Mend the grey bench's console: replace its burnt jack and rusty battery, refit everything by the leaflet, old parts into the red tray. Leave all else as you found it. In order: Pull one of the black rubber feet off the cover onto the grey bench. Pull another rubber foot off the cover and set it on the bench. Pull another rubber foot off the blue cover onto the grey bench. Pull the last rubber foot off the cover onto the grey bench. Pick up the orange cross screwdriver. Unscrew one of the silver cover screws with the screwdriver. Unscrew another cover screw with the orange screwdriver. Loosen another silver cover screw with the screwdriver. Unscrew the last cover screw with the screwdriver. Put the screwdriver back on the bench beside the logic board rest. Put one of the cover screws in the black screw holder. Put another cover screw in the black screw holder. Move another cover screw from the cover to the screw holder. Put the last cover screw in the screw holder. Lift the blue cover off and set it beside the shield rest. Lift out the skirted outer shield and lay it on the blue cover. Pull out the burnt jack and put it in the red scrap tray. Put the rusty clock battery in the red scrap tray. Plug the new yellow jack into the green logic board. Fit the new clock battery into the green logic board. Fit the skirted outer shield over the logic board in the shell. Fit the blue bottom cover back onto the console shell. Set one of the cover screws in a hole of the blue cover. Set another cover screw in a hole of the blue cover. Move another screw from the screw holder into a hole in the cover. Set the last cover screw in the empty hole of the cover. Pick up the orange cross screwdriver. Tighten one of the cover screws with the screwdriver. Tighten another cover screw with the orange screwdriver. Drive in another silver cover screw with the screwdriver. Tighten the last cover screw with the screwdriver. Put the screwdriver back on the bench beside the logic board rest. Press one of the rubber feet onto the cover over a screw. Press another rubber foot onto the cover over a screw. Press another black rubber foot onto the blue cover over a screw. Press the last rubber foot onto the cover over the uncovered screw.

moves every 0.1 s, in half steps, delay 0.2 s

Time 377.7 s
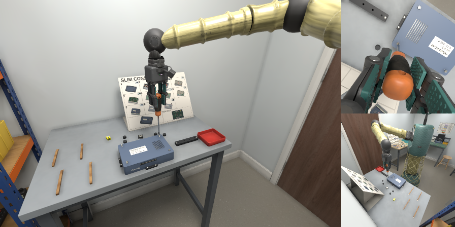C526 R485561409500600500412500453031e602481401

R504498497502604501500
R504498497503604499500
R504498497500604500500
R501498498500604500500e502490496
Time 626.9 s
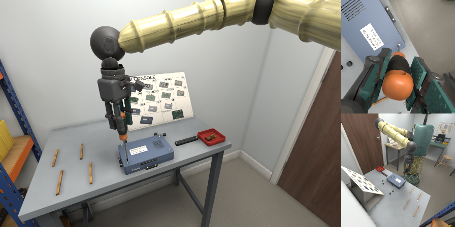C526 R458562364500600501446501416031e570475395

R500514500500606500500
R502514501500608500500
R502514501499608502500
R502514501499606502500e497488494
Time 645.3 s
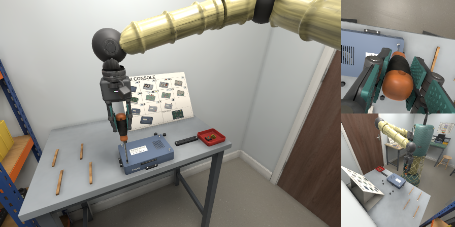C526 R458563364499600501401500489031e570474395

R503510499501608498500
R503510499501608498500
R503510499501608498500
R503510499501606498500
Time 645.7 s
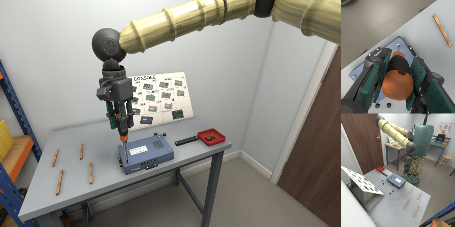C526 R458563364500600501421500562031e569469393

R503510499501606498500
R503510499501608498500
R501510498501610498500
R501510498501610498500
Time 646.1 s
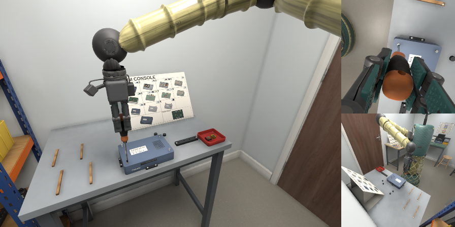C526 R459563364500600500488500599031e568463390

R501510498501612498500
R501510498501612498500
R501510498501612498500
R498510499501612498500
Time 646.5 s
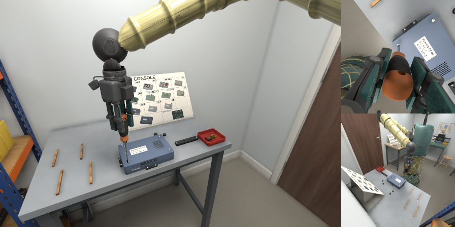C526 R459563364499600499563501578031e566456386

R498510499501612498500
R500510500501612498500
R500510500501614498500
R499510502501614498500e473462465
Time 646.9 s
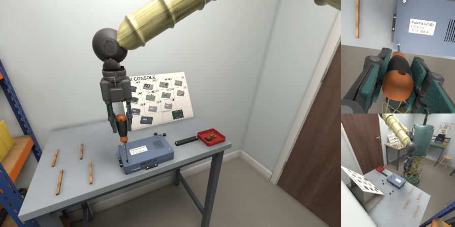C526 R458563363499600499600501508031e562447380

R499508502501580498500e479476475
R502508501501534498500e489490487
Re493500496
hold
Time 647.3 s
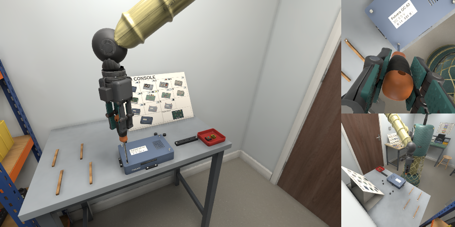C526 R458563363499600500584501446031e559442375

hold
R500502500499486497500
R502492501499462497500
R503490499499432497500
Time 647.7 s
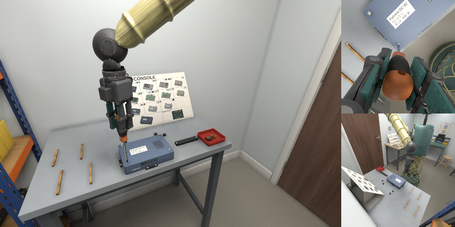C526 R458563363499600499584501446031e560442376

R503492499500408500500
R503498499500394500500
R502500501498392499500
R500502500498392499500
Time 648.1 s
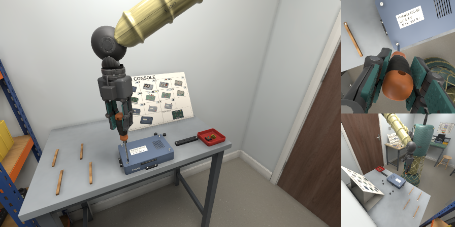C526 R458562363500600499600500499031e563449382

R500500500499390502500
R501498498500390500500
R503498499500390500500
R500500500498390499500
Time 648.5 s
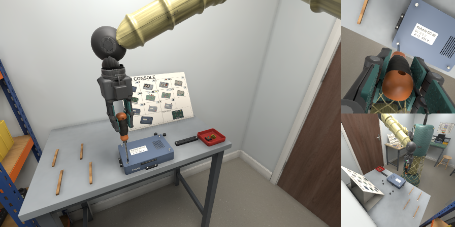C526 R459562364500600499569500572031e566458387

R499502502498394499500
R499500502500394500500
R500500500500396500500
R500498500500396500500
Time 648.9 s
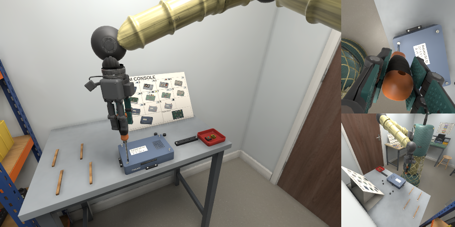C526 R459562364501600500505500600031e568463390

R500500500498396499500
R497500501498394499500
R497500501500396500500
R498500499500396500500
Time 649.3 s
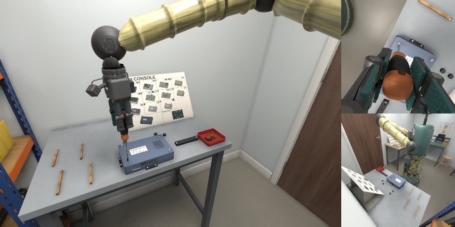C526 R459562364501600501426500568031e569470394

R498498499500394500500
R498498499500396500500
R496500498500396500500
R496500498500396500500e502524508
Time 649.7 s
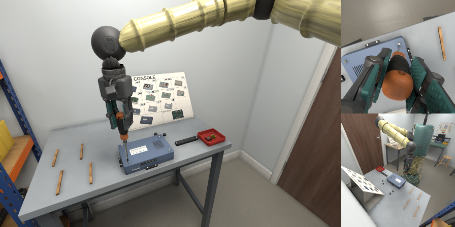C526 R458562365500600501400500496031e570474395

R499502497500394500500
R499504497500396500500
R499508497500396500500
R499514497500406500500
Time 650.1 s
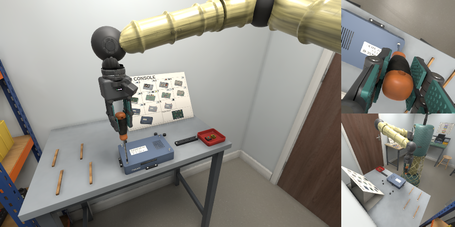C526 R458562364499600501432500427031e571479397

R498510499500474500500
R500510500500554500500e496504500
R500510500500596500500e495494497
R502510501500606500500
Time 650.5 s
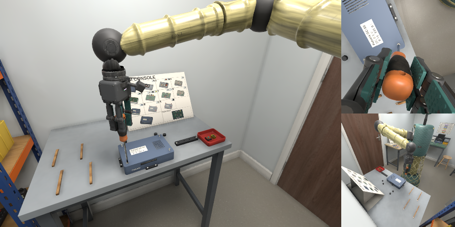C526 R458563364499600501464500407031e571481398

R502510501500606500500
R502510501500606500500
R502510501500608500500
R502510501500608500500
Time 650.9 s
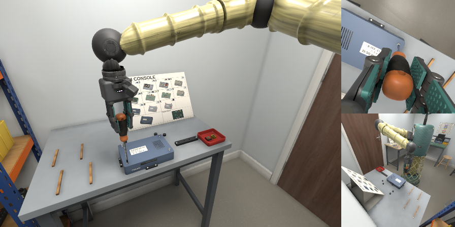C526 R458563364499600501410500457031e570477396

R503510499501606498500
R503510499501606498500
R503510499501606498500e495486493
R503510499501606498500
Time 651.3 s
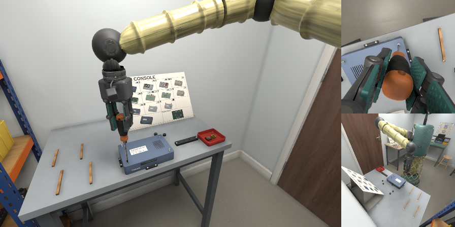C526 R458563364500600501406500533031e569472394

R503510499501608498500
R503510499501608498500
R503510499501608498500
R501510498501608498500
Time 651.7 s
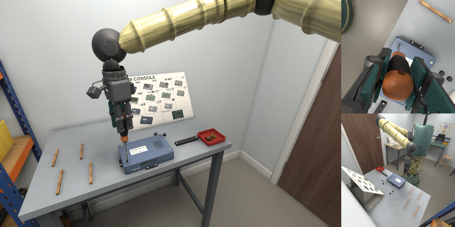C526 R459563364500600500456500590031e568468392

R501510498501608498500
R501510498501606498500
R501510498501610498500
R501510498501612498500
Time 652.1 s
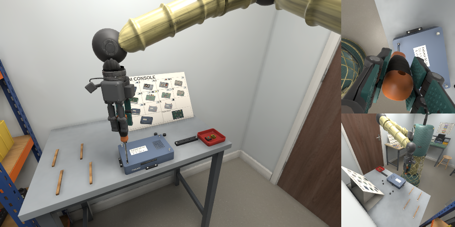C526 R459563364500600499532501595031e567462389

R500510500501612498500
R500510500501610498500
R498508499501612498500
R500508500501612498500e480464474
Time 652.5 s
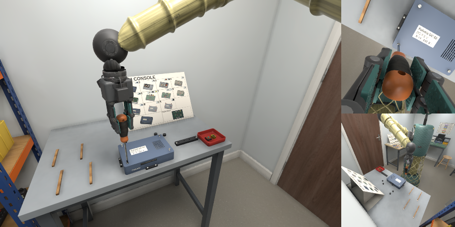C526 R458563363499600499590501543031e565454385

R500508500501614498500
R499508502501608498500
R500508500501572498500
R500508500501532498500
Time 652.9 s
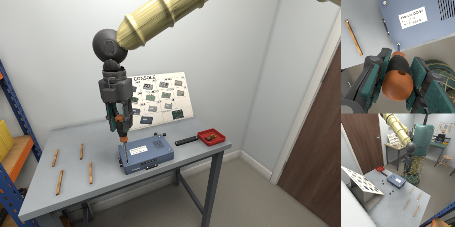C526 R458563363498600499594501465031e561446379

hold
hold
R502506501501490498500
R503504499501478498500
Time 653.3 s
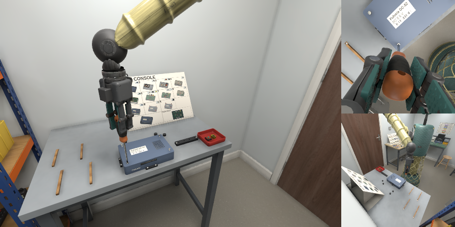C526 R458563363499600499584501446031e560444377

R502498501499476497500
R502490501499474497500
R503488499499444497500
R501492498500410500500
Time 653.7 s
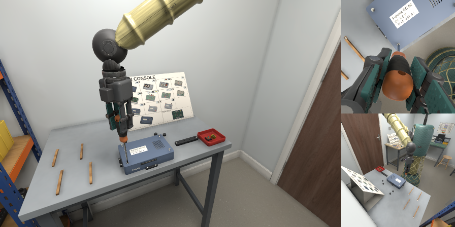C526 R458563363499600499591500459031e562446379

R502500501500394500500
R502502501500390500500
R501500498498390499500
R501498498498392499500
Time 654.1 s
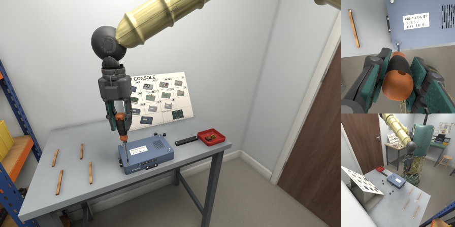C526 R458562364500600499597500523031e565454385

R500498500500392500500
R500500500500390500500
R502500501498390499500
R500500500498392499500
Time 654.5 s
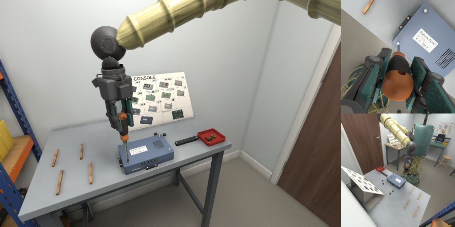C526 R459562364501600500550499587031e567461389

R500500500498396499500
R499500502500396500500
R499500502500396500500
R498500499500396500500
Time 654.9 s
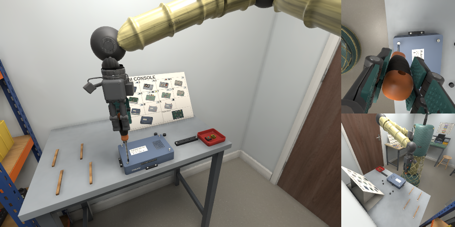C526 R459562364502600500472500596031e568467392

R498500499498396499500e507530513
R498498499498394499500
R499498502500394500500
R498500499500396500500
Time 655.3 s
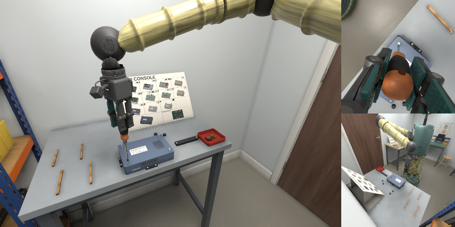C526 R459562364501600501413500549031e569473395

R497500496500396500500
R497500496500396500500
R498500499498396499500
R498500499498394499500
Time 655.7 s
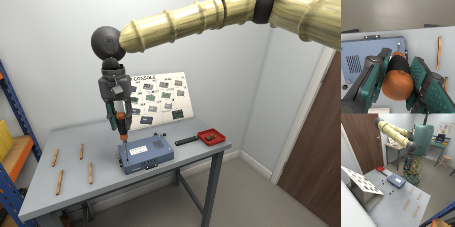C526 R458562364500600502402500483031e570476396

R498504499500396500500e504526509
R499510497500396500500
R499514497500416500500
R501510498502492501500
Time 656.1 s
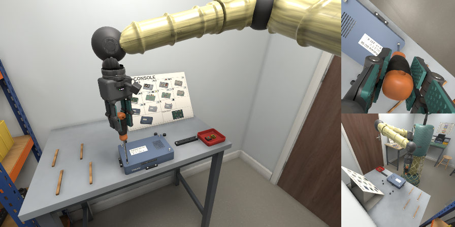C526 R458563364499600501450500413031e571482398

R500510500502564501500
R500508500500598500500
R499508502500606500500
R502508501500610500500e496488495
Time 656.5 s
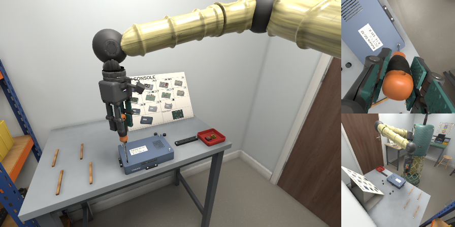C526 R458563364499600501445500416031e571481398

R502508501500610500500e496490495
R502508501501610498500e494486494
R502508501501612498500
R504508500501612498500
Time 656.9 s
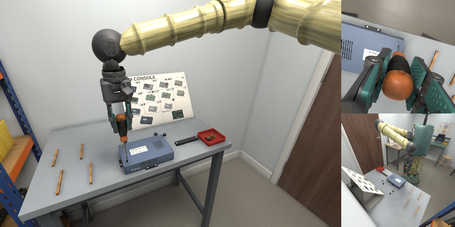C526 R458563364499600501403500478031e570477396

R504508500501612498500
R504508500501614498500
R503508499501614498500
R503508499499614497500
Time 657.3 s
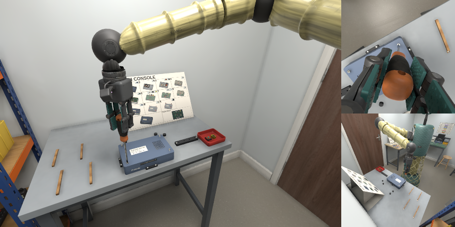C526 R458563364500600501415499552031e569473395

R504508497497614496500
R503508499499616497500
R503508499499616497500
R501508498498618499500e492480489
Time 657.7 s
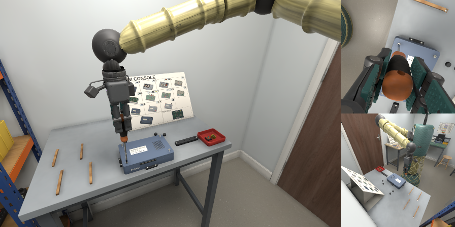C526 R458563364500600501465499594031e569469393

R501508498498618499500
R500508500500618500500
R500508500501620498500
R500508500501610498500
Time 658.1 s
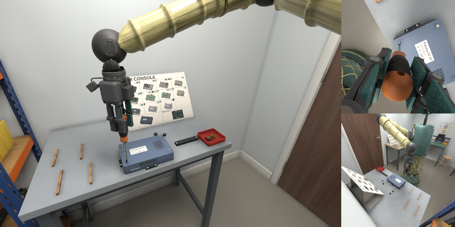C526 R459563363500600499549501587031e567462390

R502508501501572498500
hold
hold
hold
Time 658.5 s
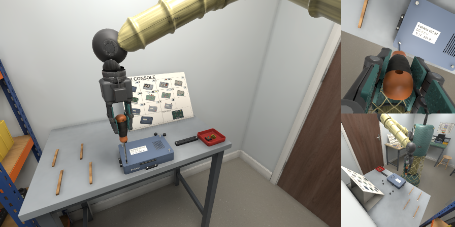C526 R458563363499600499588502547030e566458387

R501508503502494496500
R501506503502482496500
R504498502500478496500
R504490502498480495500
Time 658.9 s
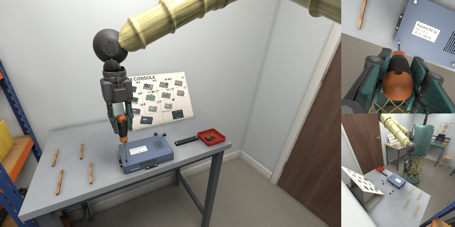C526 R458563363499600499587502550030e566458388

R504484500498488495500
R501484498499490497500
R497484501500466500500
R497486505500434500500
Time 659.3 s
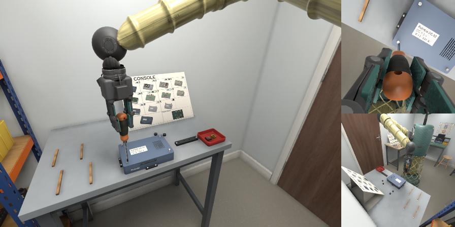C526 R459561363502600497580500561030e567459388

R494490511500412500500
R492494516500402500500
R487494520500398500500
R484496526500398500500
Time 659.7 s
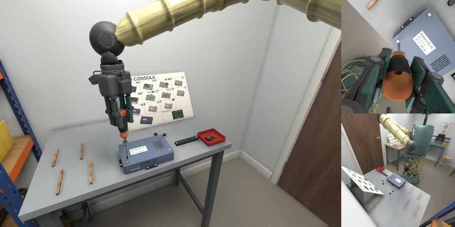C526 R458559365502600499539500592030e567463390

R484496530500400500500
R483498532500400500500
R481498535500402500500
R479500534500402500500e494534511
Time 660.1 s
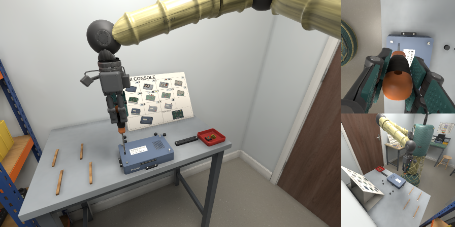C526 R455558371503600501465500594030e567469393

R479500534500402500500e494534511
R481502535500402500500
R480500533500402500500
R481500531500402500500
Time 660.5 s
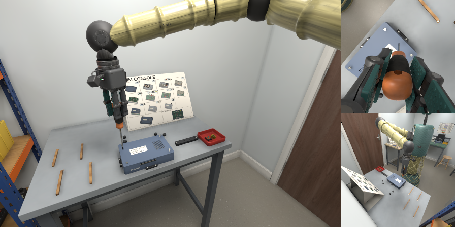C526 R450558379502600502412500547030e565476395

R482500529500402500500
R485502528500404500500
R487502525500404500500
R490504519500402500500
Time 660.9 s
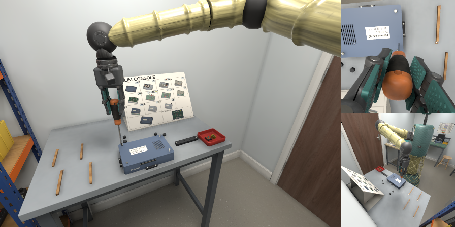C526 R447558386500600502403500476030e564481396

R491504513502400501500
R494504506500402500500
R498502504500436500500
R499498502500476500500
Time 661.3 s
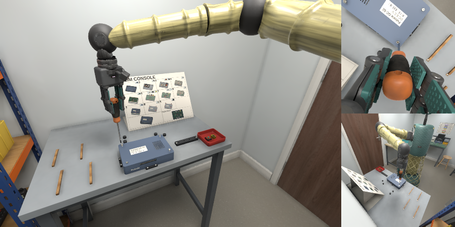C526 R444559390498600502444500417030e564485397

hold
hold
hold
R502506496
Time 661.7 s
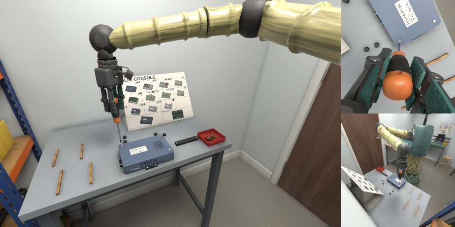C526 R444559390498600501461500408030e564486397

R506512494500494500500
R505516496501474498500
R502518496501464498500
R499512497500510500500e499512502
